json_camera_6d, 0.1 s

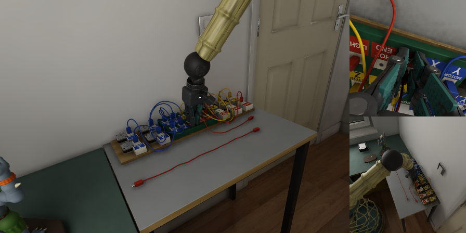R 72 8 833, -1 77 64, -87 31 -38, 10. Base. Camera 1174, -11 -88 -46
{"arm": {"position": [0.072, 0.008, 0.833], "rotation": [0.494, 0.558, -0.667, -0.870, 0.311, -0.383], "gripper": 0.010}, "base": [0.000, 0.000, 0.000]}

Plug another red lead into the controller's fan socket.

{"arm": {"position": [0.072, 0.008, 0.833], "rotation": [0.494, 0.560, -0.666, -0.870, 0.311, -0.384], "gripper": 0.000}, "base": [0.000, 0.000, 0.000]}
